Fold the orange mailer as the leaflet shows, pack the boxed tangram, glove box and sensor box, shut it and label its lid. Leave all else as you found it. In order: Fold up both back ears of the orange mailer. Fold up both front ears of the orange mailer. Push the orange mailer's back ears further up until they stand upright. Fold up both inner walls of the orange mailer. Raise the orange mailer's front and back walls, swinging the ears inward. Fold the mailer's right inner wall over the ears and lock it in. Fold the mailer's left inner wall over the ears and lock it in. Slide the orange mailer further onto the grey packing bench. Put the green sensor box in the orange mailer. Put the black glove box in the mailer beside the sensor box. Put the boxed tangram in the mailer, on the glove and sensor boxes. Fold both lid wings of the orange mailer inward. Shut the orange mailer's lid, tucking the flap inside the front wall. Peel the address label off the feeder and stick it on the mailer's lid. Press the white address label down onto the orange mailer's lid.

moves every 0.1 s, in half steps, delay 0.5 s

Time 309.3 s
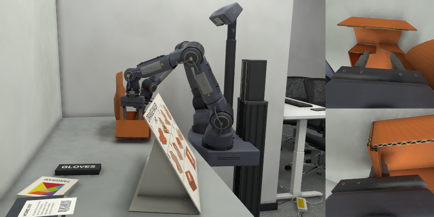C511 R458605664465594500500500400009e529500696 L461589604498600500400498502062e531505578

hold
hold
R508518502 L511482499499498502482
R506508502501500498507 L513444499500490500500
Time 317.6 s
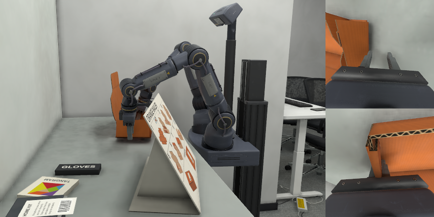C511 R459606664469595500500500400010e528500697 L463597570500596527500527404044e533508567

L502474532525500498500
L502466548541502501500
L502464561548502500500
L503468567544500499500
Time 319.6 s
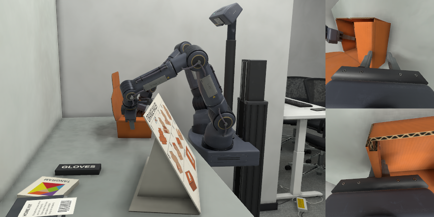C511 R459606664468595500500500400010e528500697 L463589598500579561500561421044e533509565

L498536506441498511500
L496542501454498523500
L492544500475498533500
L485540500490500537500
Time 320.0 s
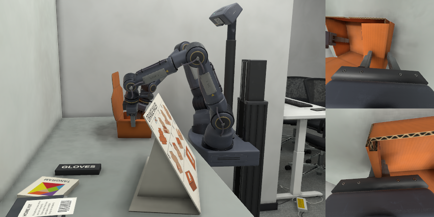C511 R459606664468595500500500400010e528500697 L463591605501594533500533406044e534504576

L484534498499500535500
L488528499500500531464
L494516492499500518500
L498504485500500508500
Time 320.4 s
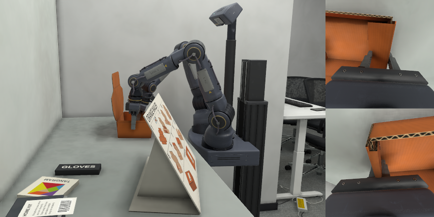C511 R459606664468595500500500400010e528500697 L462598606487599501500501400044e535502587

L499496479
L500494477
L500492484
hold
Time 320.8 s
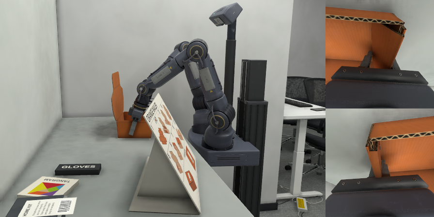C511 R459606664468595500500500400010e528500697 L459604606467595500500500400044e537501587

L500496500
hold
hold
L500500500
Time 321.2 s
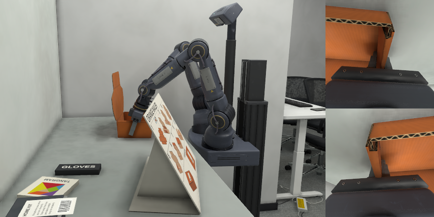C511 R459606663468595499500499400010e528500697 L459604602466594500500500400010e539500586

R501516504 L502502501502500501504
L501504502
L501506502
L501510502
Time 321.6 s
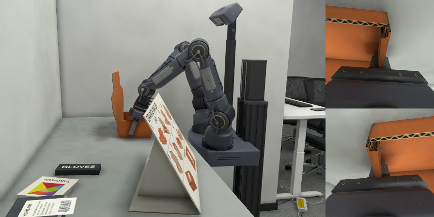C511 R459606663468595499500499400010e528500697 L459603602466594499500500400009e539500586

L502518499500502500496
L502524499
L502530499
L502534499
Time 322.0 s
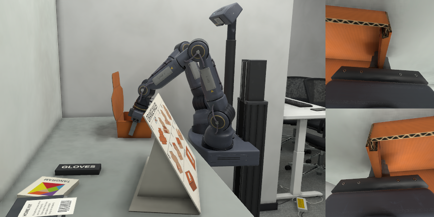C511 R459606663468595500500500400010e528500697 L459604602466594500500500400014e538500586

L502536501502502501500
L502538501
hold
L502538501
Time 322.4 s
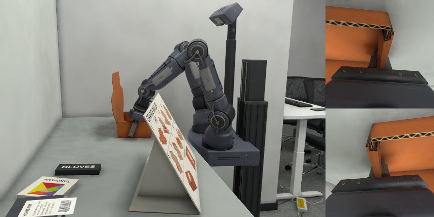C511 R459606663468595500500500400010e528500696 L459605602466594499500499400011e537501587

hold
L500536500
L500530500
L500524500
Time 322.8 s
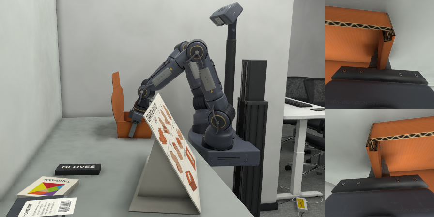C511 R459606663468595500500500400010e528500696 L459606602467594500501500400012e536501587

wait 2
L500512500
L501502498
L501494498
L498488499
L500490500
L500492500
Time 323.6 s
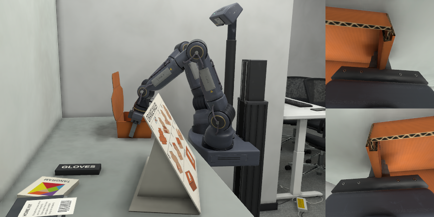C511 R459606663468595500500500400010e528500697 L459606602468595500501500400011e536501586

hold
hold
hold
hold
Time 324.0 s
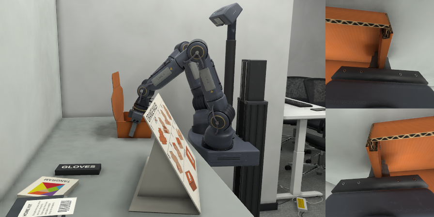C511 R459606663468595500500500400010e528500697 L459605602468595500500500400010e538501586

L500502500
L500504500
L502508501500500500497
L502508501
L502508501
hold
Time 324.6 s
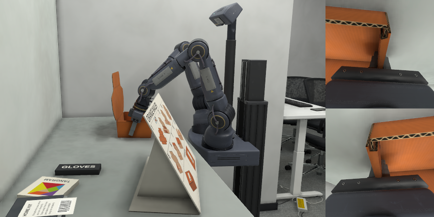C511 R459606663468595499500499400010e528500697 L459604602466594500500500400010e538500586

L502506501500500500504
hold
hold
L502506501500500500496
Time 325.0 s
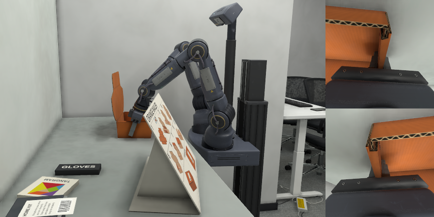C511 R459606663468595500500500400010e528500697 L459605602466594500500500400010e537501586

hold
R502500501500500500500 L502500501
hold
hold
